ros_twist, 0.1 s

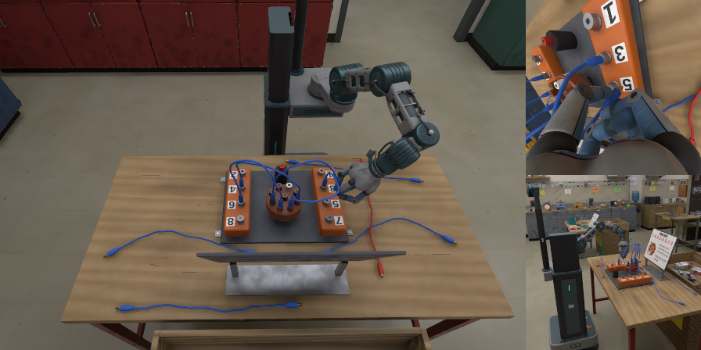R 32 -591 138, -48 10 -87, 38 -87 -31, 10, tips 0 -17 160, -15 0 130, 0 12 155, 23 0 97. Base. Camera -252 -1186 990, 1 62 -78, 100 -2 0

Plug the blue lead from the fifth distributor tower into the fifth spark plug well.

twist: {linear: {x: -0.068, y: -0.021, z: -0.004}, angular: {x: -0.82, y: 0.94, z: -0.39}}
gripper: {position: 0.000}
thumb: {thumb_x: 0.000, thumb_y: 0.000, thumb_z: 0.000}
index: {index_x: 0.000, index_y: 0.000, index_z: 0.000}
middle: {middle_x: 0.000, middle_y: 0.000, middle_z: 0.000}
ring: {ring_x: 0.000, ring_y: 0.000, ring_z: 0.000}
cmd_vel: {linear: {x: 0.000, y: 0.000}, angular: {z: 0.00}}
